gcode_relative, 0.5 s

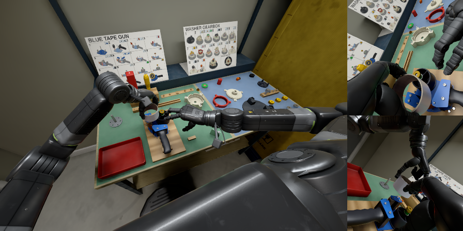R 340 -157 148, 39 41 -82, 56 60 57, 87, tips 15 -3 124, 24 97 127, 6 101 126, -10 40 66, -21 39 59. L 445 -66 167, 1 0 -100, -64 77 -1, 77, tips 15 -1 124, 24 -92 125, 6 -92 125, -9 -42 61, -21 -40 55. Base. Head -22 51. Camera 65 -32 579, 58 -24 -78, -38 -93 0

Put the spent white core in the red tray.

T1 G91 G1 X82.8 Y29.0 Z31.2 A-5.5 B5.8 C-11.7 S63.8
T1 M100 (thumb) 0.4 7.6 -0.3
T1 M100 (index) -0.2 -3.7 0.4
T1 M100 (middle) -0.1 -6.0 0.0
T1 M100 (ring) 0.0 0.0 -1.9
T1 M100 (little) -0.3 -0.1 -2.0
T2 G91 G1 X-45.0 Y107.9 Z-3.9 A0.1 B0.2 C0.9 S61.9
